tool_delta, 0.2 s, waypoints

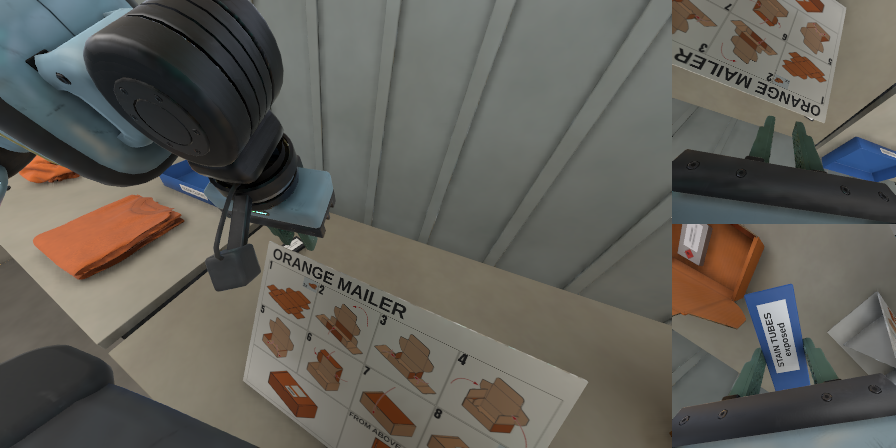R 443 251 60, 0 100 4, -88 2 -47, 49. L -51 212 223, 11 93 36, -96 0 29, 24. Base. Camera 533, 0 64 77, 100 0 0

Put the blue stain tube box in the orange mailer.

R557491527502498524498 L500500500 B500500500
